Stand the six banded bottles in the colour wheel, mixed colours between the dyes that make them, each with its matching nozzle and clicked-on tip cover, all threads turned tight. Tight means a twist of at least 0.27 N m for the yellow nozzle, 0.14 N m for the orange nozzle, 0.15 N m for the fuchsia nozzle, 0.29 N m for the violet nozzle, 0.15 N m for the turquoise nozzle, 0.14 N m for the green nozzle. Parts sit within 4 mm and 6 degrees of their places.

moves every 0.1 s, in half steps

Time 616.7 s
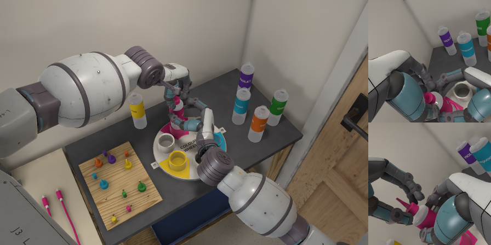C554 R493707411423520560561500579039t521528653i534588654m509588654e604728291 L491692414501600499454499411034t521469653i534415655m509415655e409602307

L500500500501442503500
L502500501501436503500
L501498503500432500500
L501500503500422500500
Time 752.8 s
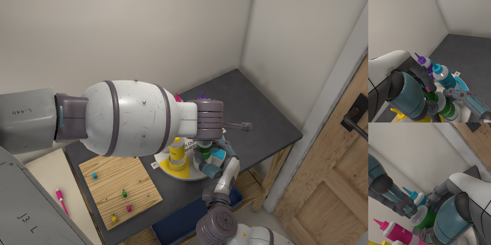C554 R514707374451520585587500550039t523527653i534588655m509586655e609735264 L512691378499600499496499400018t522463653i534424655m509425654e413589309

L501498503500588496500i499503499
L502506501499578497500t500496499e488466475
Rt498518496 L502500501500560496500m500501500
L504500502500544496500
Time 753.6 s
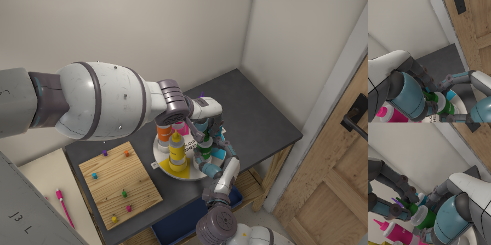C554 R514707374451520585587500550039t522527653i534588655m509587655e609735264 L512691379500600500427499431018t521463653i534424655m509425653e417572305

L501500503501536498500t501488497i499506498m500504498e465562492
L497502501499536497500e448600487
Re499502502 L496500500498538499500t501489497e452606487
L498500499500538500500m500502499
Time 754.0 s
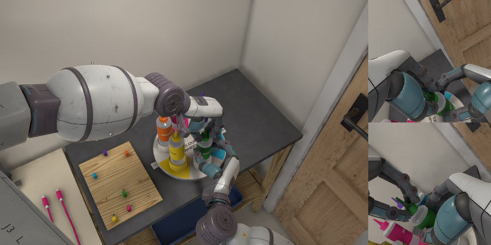C554 R514707374451520585587500550039t522527653i534588655m509587655e609735264 L512691379500600499412499452017t521463653i534425654m509426653e409588303

L501498503501546498500t501488497m500503499
L502504501500558500500
L500500500500570500500t501487497i499506498m499504499e511568529
L500500500500582500500
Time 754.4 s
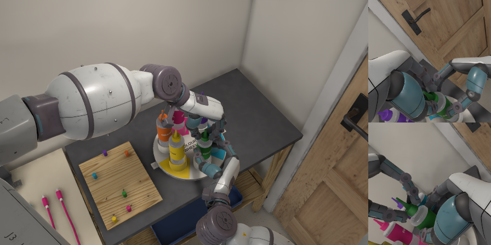C554 R514707374451520585587500550039t522527653i534588655m509587655e609735264 L512691379499600500401499488017t522463653i534425654m509425653e408602305

L502500501500590500500e543544555
L502500501500594500500t501489497
L502500501499594502500e564518570
R500504500 L503502499499594502500t500490498i499505499m500503499
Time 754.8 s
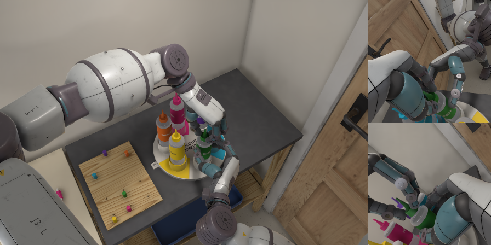C554 R514707374451520585587500550039t522527653i534588655m509587655e609734264 L512691379501600501413500550017t522462653i534425654m508426654e417610316

L500502500499594502500t500491498e574502568
L500502500499594502500
L500502500500592504500t500492498m500502499e574492557
L500502500500578504500t500493498i499504498e565486547
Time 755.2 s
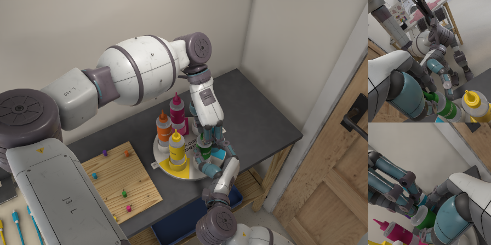C554 R514707374451520585587500550039t522527653i534588655m509587655e609735264 L512691378502600500461500592018t522463653i534425655m508426654e430611328

L499500502500560504500t500495499i499503499m500501499e551472532
L499502502500534504500t500498500i500501500m500501500
Lt500500501i500500501m500499500
Lt500501500i500499500
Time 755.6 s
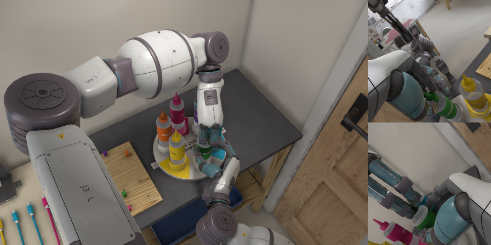C554 R514707374451520585587500550039t522527653i534588655m509587655e609734264 L512691379500600500488500599019t522464654i534423655m508425654e437608332

Lm500499500
Lt500501499i500499499m500499500
Lt500503499i500497500m500497500
Lt499507500i500491500m500492501
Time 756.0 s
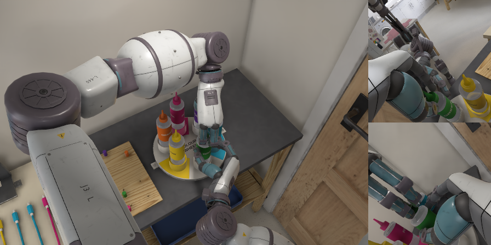C554 R514707374451520585587500550039t522527653i534588655m509587655e609734264 L512691379499600500487500599023t522465653i534422655m508423654e437608333

Lt499506500i500492500m500492501
L498500499t500502500i500495500
Li500499500
Lt500499500m501499500
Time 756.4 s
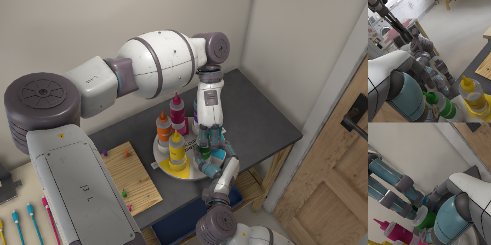C554 R514707374451520585587500550039t522527653i534588655m509587655e609734264 L512691378499600500487500599035t521470653i534414655m509415655e437608332

hold
hold
L500500500500480500500
L500500500500456500500e471504482
L498500499500432500500
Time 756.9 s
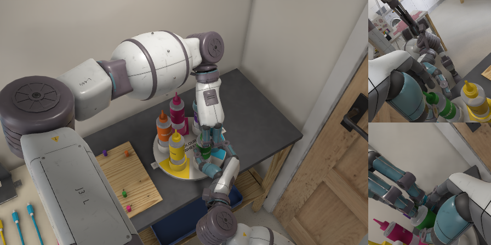C554 R514707374451520585587500550039t522527653i534588655m509587655e609735264 L512691378499600500469500595035t521470653i534414655m509415655e434608331

L498500499500416500500e438502455
L498500499501406498500e431498446
L500498500501404498500
L501500498499404497500e427490433
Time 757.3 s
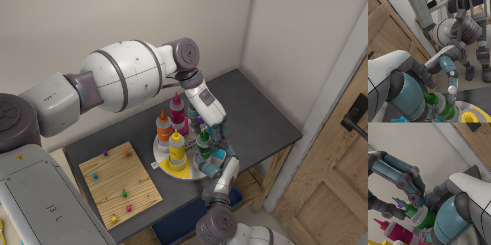C554 R514707374451520585587500550039t522527653i534588655m509587655e609735264 L512691378498600500418499557035t521470653i534414655m509415655e422608321

L500500500499404497500
L500500500501402498500e441470433
L500500500501404498500
L503498499502414496500e466446449
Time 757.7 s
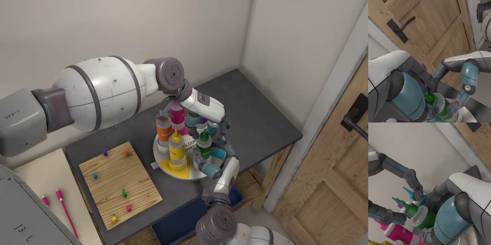C554 R514707374451520585587500550039t522527653i534588655m509587655e609734264 L512691378499600499400498494035t521470653i534414655m509415655e411602309

L503498499502426496500
L502498501501436498500
L502500501501448498500e514426492
L502500501500462500500
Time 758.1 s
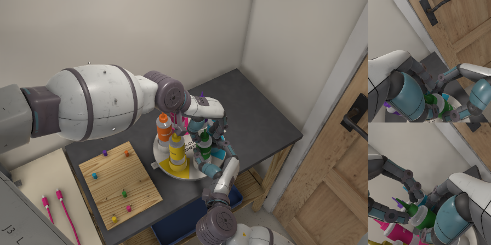C554 R514707374451520585587500550039t522527653i534588655m509587655e609735264 L513691378500600499411500454035t521470653i534414655m509415655e410589304

L502500501502468501500
L502500501502470501500
L500500500500470500500
Rt498517496 L501500498500470500500e538442510
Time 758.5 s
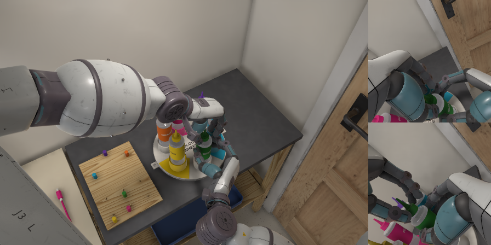C554 R514707374451520585587500550039t522527653i534588655m509587655e609735264 L512691378500600499423500437035t521470653i534414655m509415655e417573305

L501500498500466500500e507486499
L500502500500464500500e471546491
L496502503500462500500e450578484
L495498504500460500500e450586484
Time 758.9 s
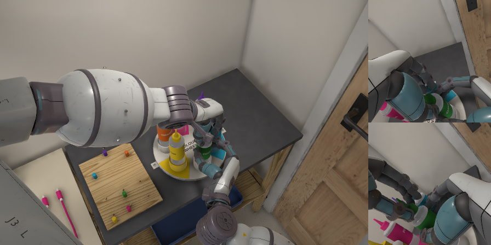C554 R514707374451520585587500550039t521527653i534587655m509587655e609735264 L513691378500600499441500419035t521470653i534414655m509415655e414578304

Re500502500 L498500504500456500500e464582491
L500504500499440502500
L501498503501424503500
L501500503501412503500e528530545
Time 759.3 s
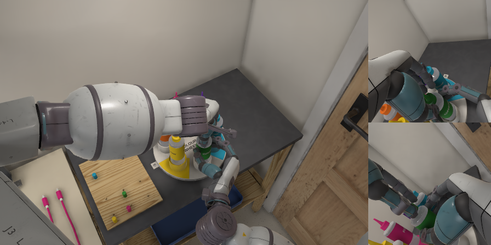C554 R514707374451520585587500550039t521527653i534587655m509586655e609735264 L512691379501600499482499402035t521470653i534414655m509415655e409592305

L501502503501408503500e547514560
L501502503499406502500
L499502502499404502500e571506573
L498506499498404504500
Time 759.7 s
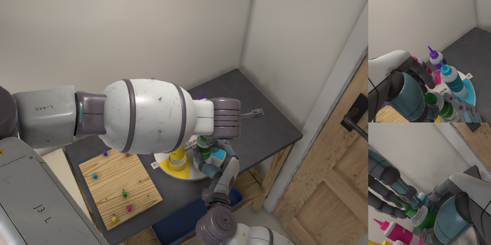C554 R514707374451520585587500550039t521527653i534587655m509586655e609734264 L512691379502600501547499412035t521470653i534414655m509415655e419595317

L500502500497404505500e585502574
L500502500497404505500e586496568
L499500502498406504500t500498500i500502500m500502500e580500558
L500502500496420503500t500495500i500505500m500505500
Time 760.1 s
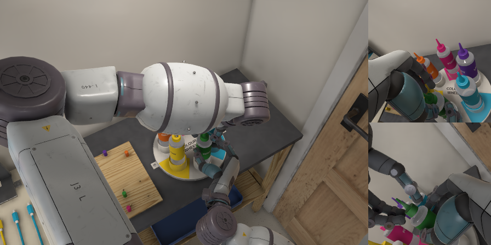C554 R514707374451520585587500550039t521527653i534587655m509586655e609734264 L512691379502600502591499459033t521469653i534415655m509416655e434596329

L500502500496438503500t500492500i500508500m500506500
L499504497496464503500i500505500m500506500
L500502500i500506500m500506500
Lt500496499i499503499m499503499
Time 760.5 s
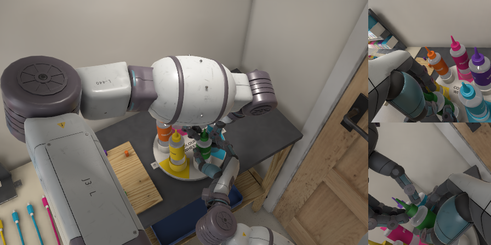C554 R514707374451520585587500550039t521527653i534587655m509586655e609734264 L512691379501600501598500480021t521464654i534423655m509422655e439599333

L500502500499502502500t502480494i498509497m499509496
L500502500500518500500t504466487i498514494m499515492
L500502500500540500500t504465486i498515495m499516492e483482486
L500502500500566500500t504466486i498516494m499517492
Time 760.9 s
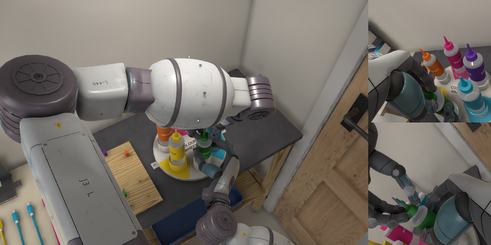C554 R514707374451520585587500550039t521527653i534587655m509586655e609735264 L512691379500600501593500462016t523460652i534425654m509423654e438598332

L500500500500584500500t502467487i497515495e447474459
L500502500501594498500t502468488m499516493e433476447
L500502500501596498500t501470488i497514495
L501502498501596498500t501472489i498513495m499514494e419486431
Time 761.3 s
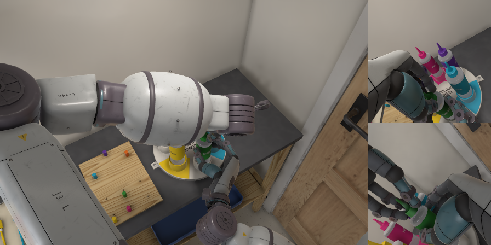C554 R514707374451520585587500550039t522527653i534587655m509586655e609735264 L512691379499600500552500414016t523460653i533425654m508423654e427593323

L501502498500596496500t501473491i499512496e421492424
L501502498500598496500t501475491m500513495e426490423
L501502498502598496500t500475491i498511496
L501502498502594496500t500476491m500512495e448486437
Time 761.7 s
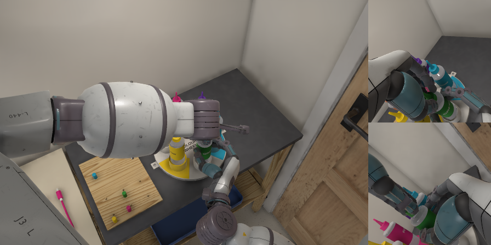C554 R514707374451520585587500550039t522527653i534588655m509587655e609734264 L512692378499600500487499401015t522460653i534426654m508423654e413591309

L500504500500590496500t500477492i498510497
L502502501500576496500e491464475
L502502501500558496500t500476492
Re497504501 L502504501499548497500e520450502
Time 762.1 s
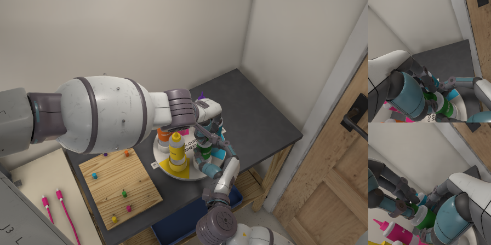C554 R514707374451520585587500550039t522527653i534588655m509587655e609735264 L512692378499600500443499418016t522461653i534426654m508423654e410584303

Rt498518496 L503504499499544497500e539426512
L504504502499542497500
L503502504501538498500e525474513
L500504504501534498500
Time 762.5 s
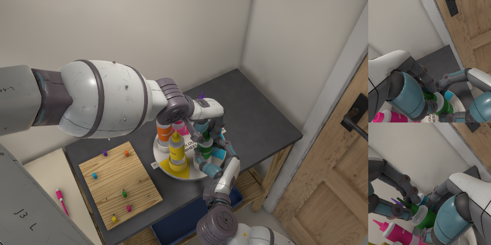C554 R515707374451520585587500550039t522527653i534588655m509587655e609734264 L512692378499600500422499437016t521461653i534426654m508424654e417573306

L496504503499532497500e457578490
L497504501499534497500t500477492i498509497m500511496
L499504502500534500500
L501502503500540500500
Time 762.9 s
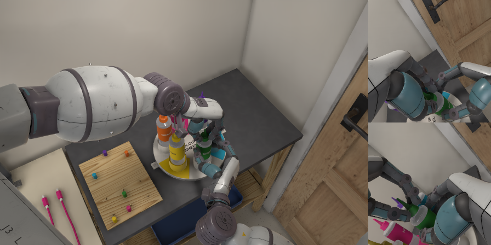C554 R514707374451520585587500550039t522528653i534588655m509587655e609735264 L512692378499600500410499457016t521461653i533426654m508423654e410587304

L502502501499554497500
L499504502499566497500e497584519
L496504503499578497500
L499504502501588498500e531554547
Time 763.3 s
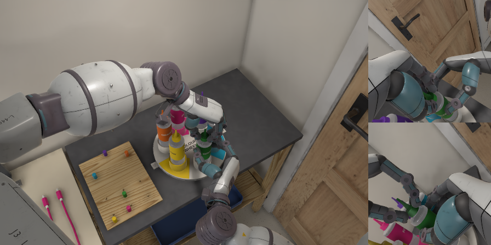C554 R514707374451520585587500550039t522527653i534588655m509587655e609735264 L511692378499600500400500503016t521461653i533426654m508423654e409602307

L501506503501594498500
L503504504500596500500e561530568
L501506503497596501500e571520573
L501506503497596501500
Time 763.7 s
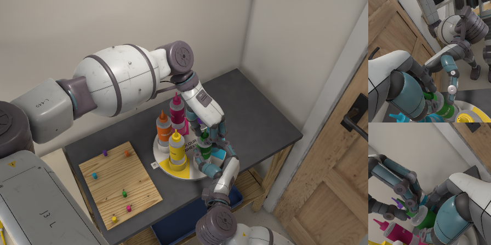C554 R514707374451520585587500550039t522527653i534588655m509587655e609734264 L511692378500600501418500557016t522460653i533426654m508423654e419609318

L501506503499598502500e575506564
L501506503499598502500t497477492i498511496e576498560
L499506502499586502500e570492552
L500508500499568502500e555480537
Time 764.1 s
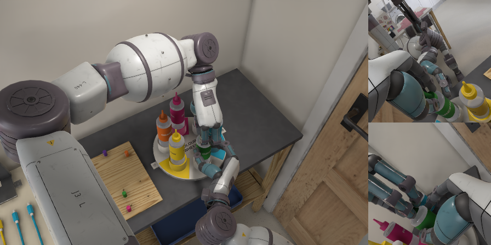C554 R514707374452520585587500549039t522526653i534587655m509586654e609735264 L511692379500600500474500597015t528460653i533424654m508426654e432609330

Rt497518496m500493498 L499506502499544502500t492476491i498513495
hold
Lt488476491i498514495
L498506499t489475490
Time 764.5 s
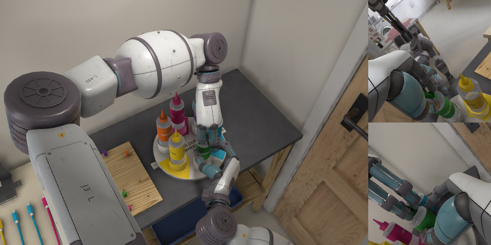C554 R514707374452520585587500549038t520527653i534586654m509584654e609734264 L511692379500600500486500599015t528460653i533425654m508426654e437607332

Rt500516496i499493498m500496499
L501506498500504500500
Rt500516497 L500506500500510500500t488474490
Rt500518496 L500506500500516500500
